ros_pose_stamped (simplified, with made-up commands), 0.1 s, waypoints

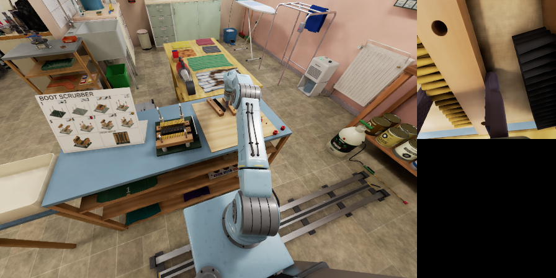R 726 -223 29, 0 0 -100, -1 100 0, 59. Base. Head -19 52. Camera 11 160 665, 59 -20 -78, -32 -95 0
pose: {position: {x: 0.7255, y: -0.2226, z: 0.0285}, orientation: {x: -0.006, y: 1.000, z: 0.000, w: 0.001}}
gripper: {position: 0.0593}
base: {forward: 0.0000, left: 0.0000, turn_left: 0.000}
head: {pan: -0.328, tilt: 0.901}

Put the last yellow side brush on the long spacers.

pose: {position: {x: 0.7256, y: -0.2223, z: 0.0277}, orientation: {x: -0.006, y: 1.000, z: 0.000, w: 0.001}}
gripper: {position: 0.0494}
base: {forward: 0.0000, left: 0.0005, turn_left: 0.000}
head: {pan: -0.339, tilt: 0.896}
